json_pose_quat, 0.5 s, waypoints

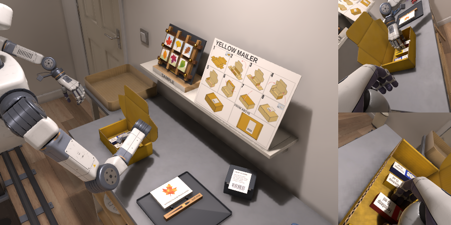R 493 -71 840, 0 0 -100, 2 100 0, 46, tips 15 16 125, 21 77 125, 4 77 125, -12 77 122, -27 77 110. L 389 291 988, 5 -7 -100, -47 88 -9, 50, tips 15 -14 124, 21 -79 126, 4 -79 125, -12 -80 122, -27 -82 109. Base. Camera -53 -1118 1899, 49 65 -58, 79 -61 -1
{"right": {"position": [0.493, -0.071, 0.840], "rotation": [0.000, -0.011, -1.000, 0.002], "gripper": 0.046, "thumb": [0.015, 0.016, 0.125], "index": [0.021, 0.077, 0.125], "middle": [0.004, 0.077, 0.125], "ring": [-0.012, 0.077, 0.122], "little": [-0.027, 0.077, 0.110]}, "left": {"position": [0.389, 0.291, 0.988], "rotation": [0.016, -0.243, 0.969, -0.043], "gripper": 0.050, "thumb": [0.015, -0.014, 0.124], "index": [0.021, -0.079, 0.126], "middle": [0.004, -0.079, 0.125], "ring": [-0.012, -0.080, 0.122], "little": [-0.027, -0.082, 0.109]}, "base": [0.000, 0.000, 0.000]}

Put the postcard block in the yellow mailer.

{"right": {"position": [0.491, -0.072, 0.878], "thumb": [0.015, 0.017, 0.125], "index": [0.021, 0.078, 0.125], "middle": [0.004, 0.078, 0.125], "little": [-0.027, 0.079, 0.109]}, "left": {"middle": [0.004, -0.080, 0.126]}}
